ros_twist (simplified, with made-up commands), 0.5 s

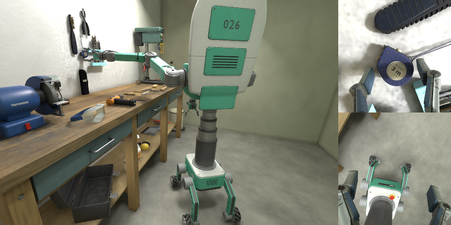R 400 -7 425, 0 0 -100, 0 -100 0, 116. L 483 940 984, 26 97 4, 15 -8 99, 80. Base. Camera -1070 538 958, 93 -20 -31, -20 -98 3

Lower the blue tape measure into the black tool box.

right_twist: {linear: {x: 0.000, y: 0.000, z: 0.000}, angular: {x: 0.00, y: 0.00, z: 0.00}}
right_gripper: {position: 0.116}
left_twist: {linear: {x: 0.003, y: 0.013, z: 0.000}, angular: {x: 0.00, y: 0.00, z: 0.00}}
left_gripper: {position: 0.080}
cmd_vel: {linear: {x: 0.000, y: 0.000}, angular: {z: 0.000}}
